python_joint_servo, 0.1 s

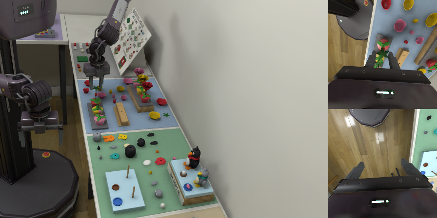R joints -10 2 -2 117 5 -107 43, 389 -223 174, 0 0 -100, 71 71 0, 110. L joints 59 64 -102 128 -65 -33 116, 259 220 132, -1 0 -100, 52 85 -1, 35. Torso joints 877. Base. Camera 1048 -773 975, -32 74 -59, 85 49 16
right.servo_j([-0.176, 0.026, -0.029, 2.044, 0.079, -1.869, 0.743])
right.gripper.move(0.110)
left.servo_j([1.036, 1.119, -1.772, 2.225, -1.128, -0.582, 2.019])
left.gripper.move(0.035)
torso.move(0.877)
base.move(0.000, 0.000, 0.000)

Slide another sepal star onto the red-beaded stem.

left.servo_j([1.025, 1.113, -1.776, 2.209, -1.108, -0.590, 2.002])
left.gripper.move(0.033)
